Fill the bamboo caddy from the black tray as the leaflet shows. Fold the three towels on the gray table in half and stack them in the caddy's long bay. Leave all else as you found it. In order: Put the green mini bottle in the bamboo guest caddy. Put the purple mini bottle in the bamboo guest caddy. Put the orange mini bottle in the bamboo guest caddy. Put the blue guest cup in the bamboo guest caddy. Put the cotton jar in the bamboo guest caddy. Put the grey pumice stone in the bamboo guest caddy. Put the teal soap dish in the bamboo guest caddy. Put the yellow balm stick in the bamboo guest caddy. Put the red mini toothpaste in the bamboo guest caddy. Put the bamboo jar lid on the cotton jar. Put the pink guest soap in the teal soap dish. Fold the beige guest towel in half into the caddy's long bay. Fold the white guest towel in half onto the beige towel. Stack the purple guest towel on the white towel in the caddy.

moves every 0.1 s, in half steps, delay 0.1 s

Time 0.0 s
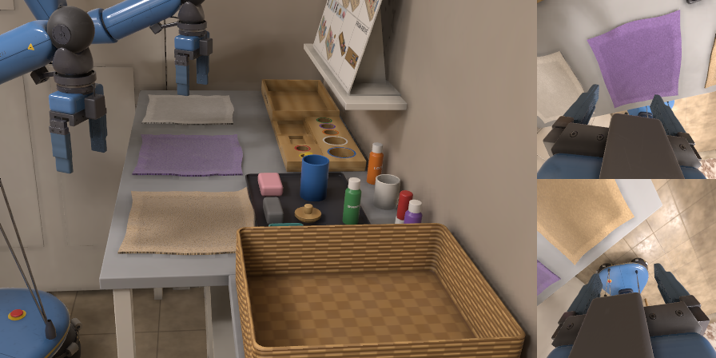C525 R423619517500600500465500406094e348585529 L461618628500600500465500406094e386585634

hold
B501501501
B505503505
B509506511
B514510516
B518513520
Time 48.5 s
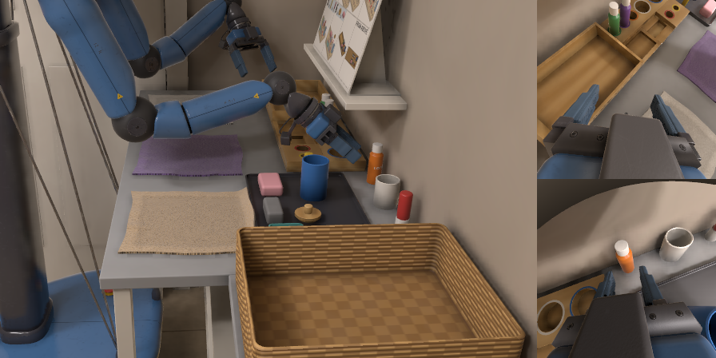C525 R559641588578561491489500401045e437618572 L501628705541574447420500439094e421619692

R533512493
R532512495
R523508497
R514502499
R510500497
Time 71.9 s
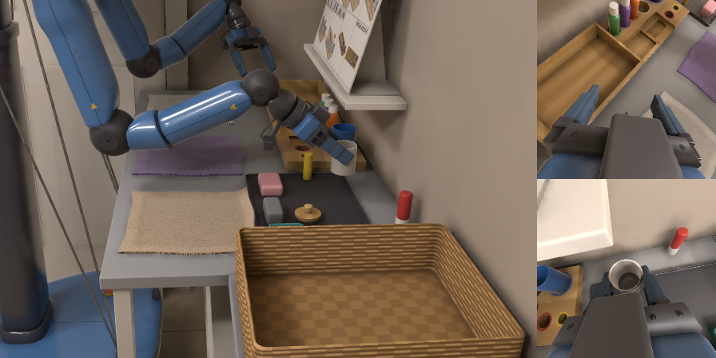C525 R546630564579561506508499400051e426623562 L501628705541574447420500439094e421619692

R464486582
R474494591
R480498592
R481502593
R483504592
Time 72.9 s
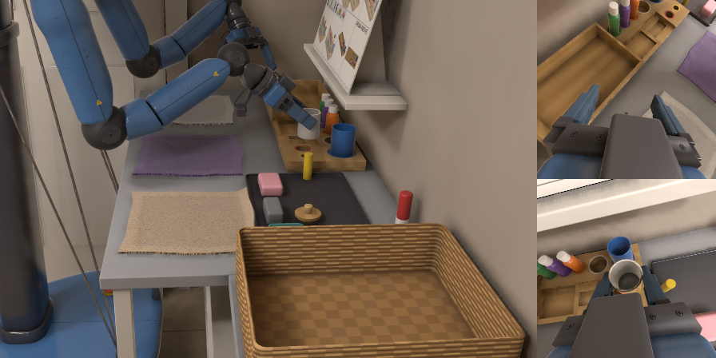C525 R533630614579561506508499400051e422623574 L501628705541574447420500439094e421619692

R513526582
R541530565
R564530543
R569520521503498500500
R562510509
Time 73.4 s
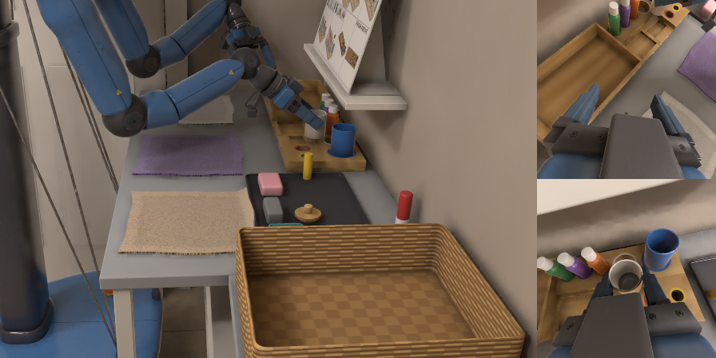C525 R543638632578562507509500400051e433618584 L501628705541574447420500439094e420619692

R545504502
R530502499
R516500497
R504498499
hold
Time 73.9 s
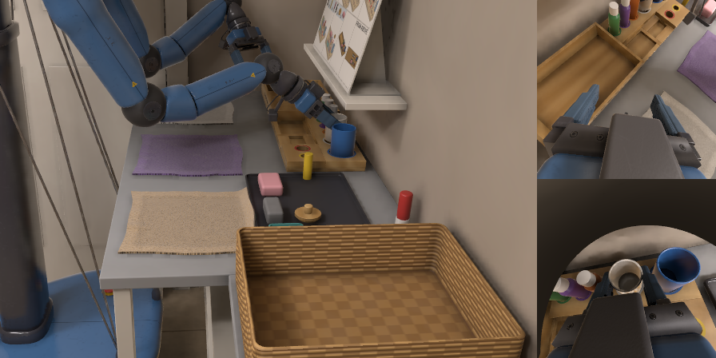C525 R552640632578562508510501400051e439615586 L501628705541574447420500439094e421619692

R500498500
hold
R501500502
R501504502497502500500
R501510502
R500514500
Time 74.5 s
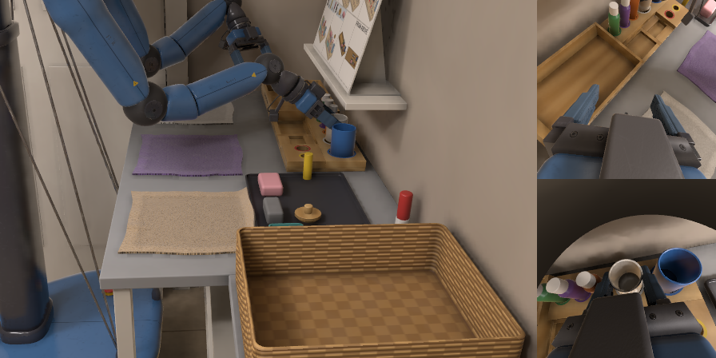C525 R553641633578562507509499400051e440614586 L501628705541574447420500439094e421619692

R499516498
R499518498
R499516498
R500514500
R500508500
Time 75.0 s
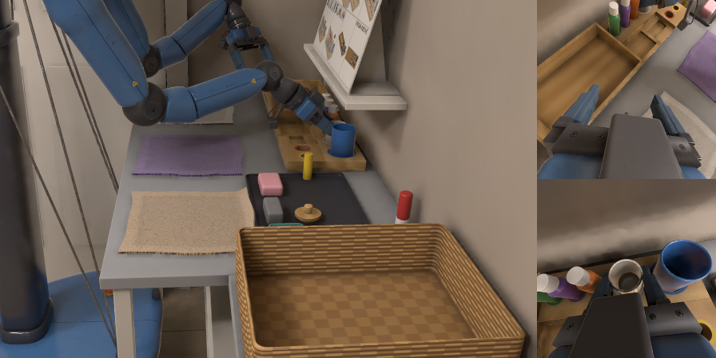C525 R553646632578562507509499400051e439615586 L501628705541574447420500439094e421619692

hold
hold
R500500500502500499510
R500500500500500500505
R499500498500500500500
hold
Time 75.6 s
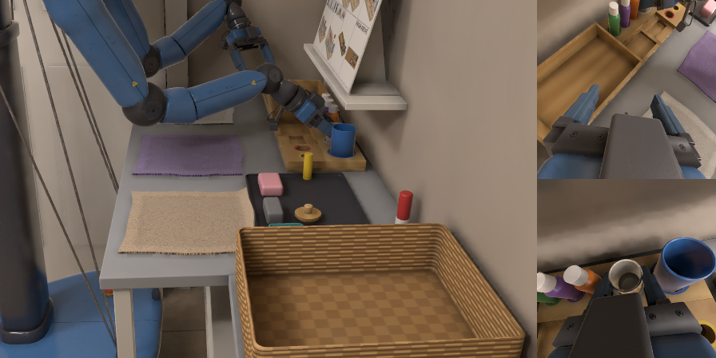C525 R553646632578562507509500400052e439615586 L501628705541574447420500439094e421619692

hold
R500498500
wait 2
R492496499
R483494498
R479492499
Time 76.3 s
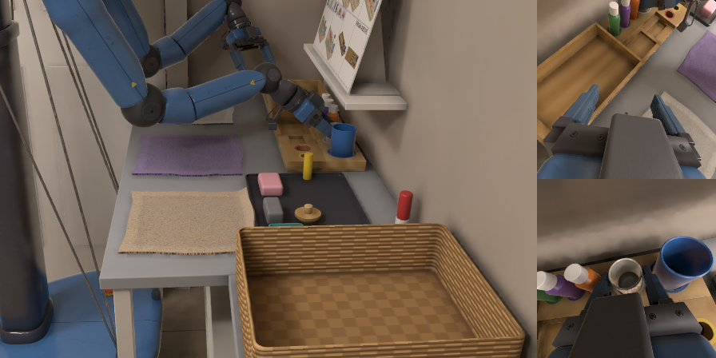C525 R551645632579561507509500400056e438615585 L501628705541574447420500439094e421619692

R477492498
R471488496
R459480495
R441472489497496503500
R431468479495492504500
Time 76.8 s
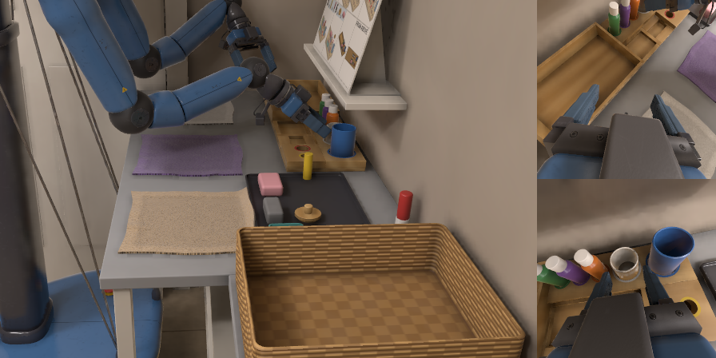C525 R540641631578562507510499401056e430619582 L501628705541574447420500439094e421619692

R445476462492484506500
R466488450488476510500
R478494445485472513500
R482496447485472513497
R482496447486474511500
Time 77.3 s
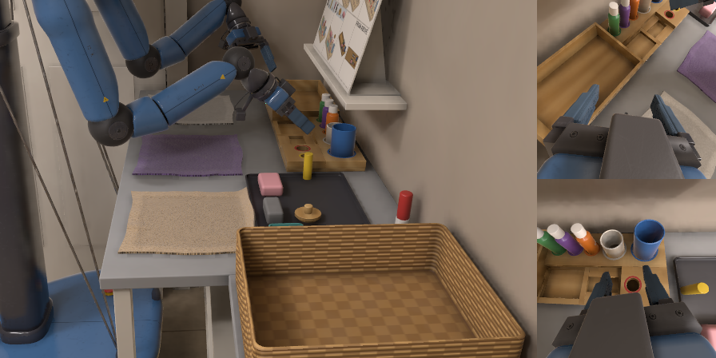C525 R530637618569570516532490406056e423623573 L501628705541574447420500439094e421619692

R481496446486474511500
R481494446485472513500
R481494446485472513500
R483496444485474513500
R482496447486474511500
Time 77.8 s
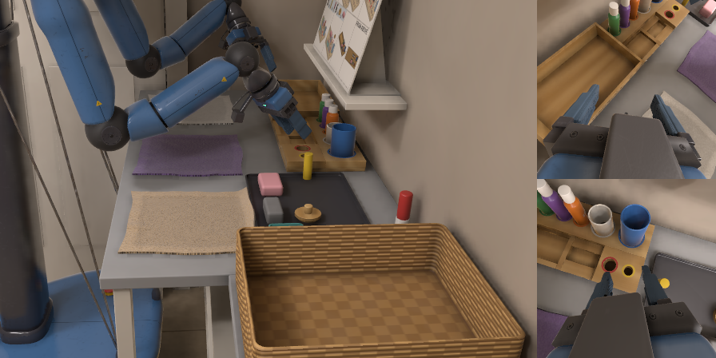C525 R525636603555580522557483419053e423623569 L501628705541574447420500439094e421619692

R485494453488478510500
R487496462489482509500
R490498472492486506500
R493498482495490504500
R497498490
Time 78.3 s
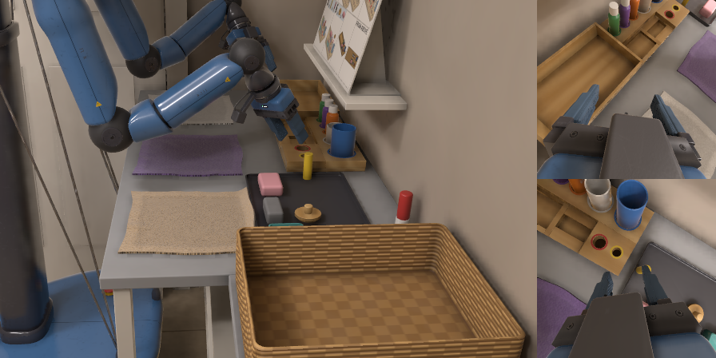C525 R522635593546586524570481432053e426623567 L501628705541574447420500439094e421619692

hold
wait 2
R500498500 L500500500
R500490500e500490500 L500502500e496492498
R500480500e500478500 Le493482495
R500472500e500472500 Le491476492
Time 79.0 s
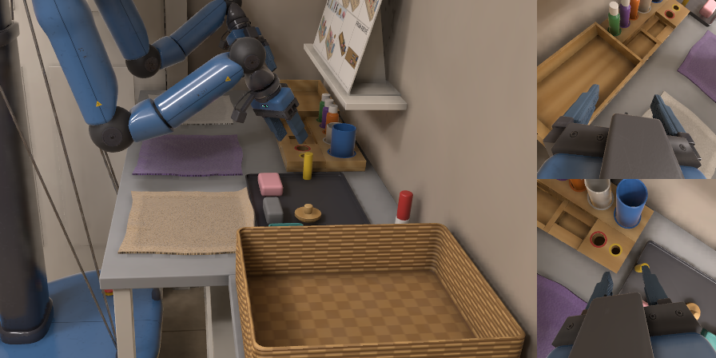C525 R522634593546586524571481432053e426622567 L501628705541574447420500439094e420618691

R498470501e500468500 Le491474492
R498468501e500468500 Le491472492
R500472500e500472500 L500498500e492474494
R500480500e500478500 Le495482497
R500488500e500488500
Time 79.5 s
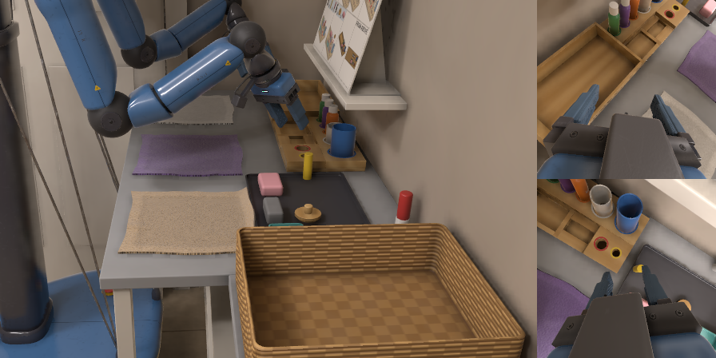C525 R522625593546586524571481432053e426612567 L501628705541574447420500439094e418610689

R500496500
hold
hold
hold
R496504485497494503500
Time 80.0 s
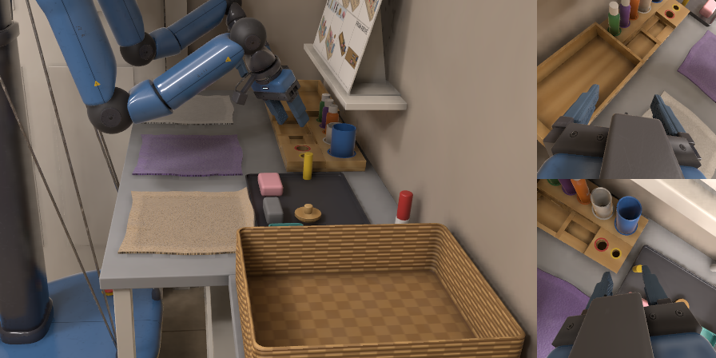C525 R522624593546586524571481432053e426612567 L501628705541574447420500439094e418610689

R493510469492486506500
R490516454489480509500
R489520442486474511497
R488522438485472513500
R486522436485472513500
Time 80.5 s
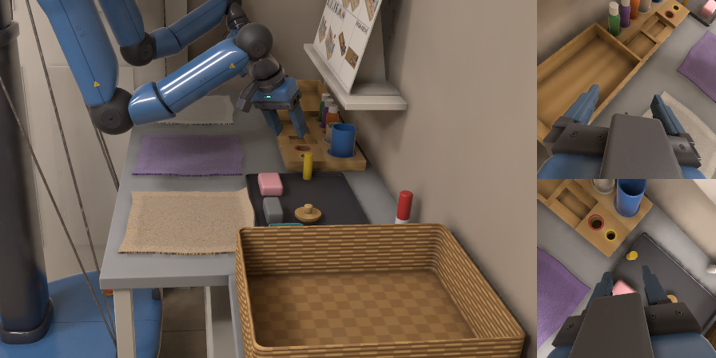C525 R519629580533592522584481450053e428611564 L501628705541574447420500439094e418610689

R486522436485472513500
R486520436483472511500
R488520438483472511500
R486522436485472513500
R488522435485474513500
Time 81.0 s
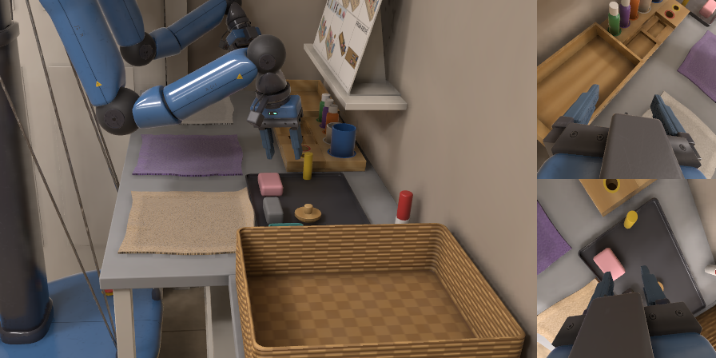C525 R515635562517597515596487477050e432610560 L501628705541574447420500439094e418610689

R488520435485474513500
R485522435485472513500
R484526433485472513500
R486524442486476509500
R486522452488480507500
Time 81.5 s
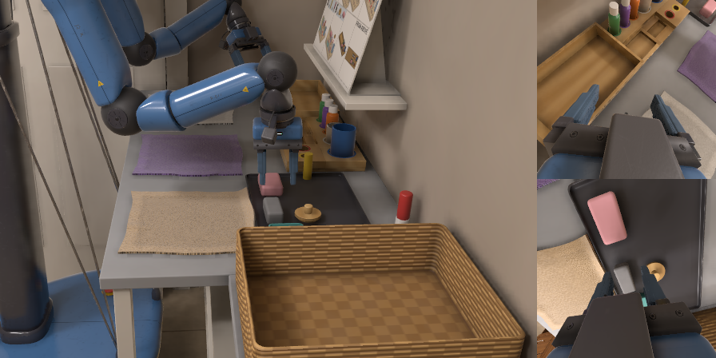C525 R512642545503600504600496504050e435609556 L501628705541574447420500439094e418610689

R489518465492486506500
R494510477495490504500
R497504487
hold
hold
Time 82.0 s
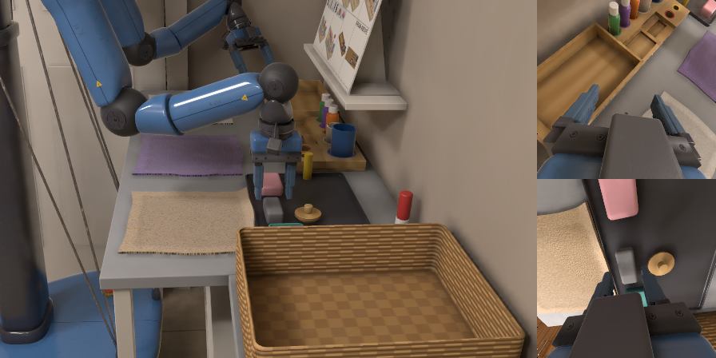C525 R510645539500600500599500512050e435609555 L501628705541574447420500439094e418610689

hold
R498500501498500501500
hold
hold
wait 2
R500510500502500499497
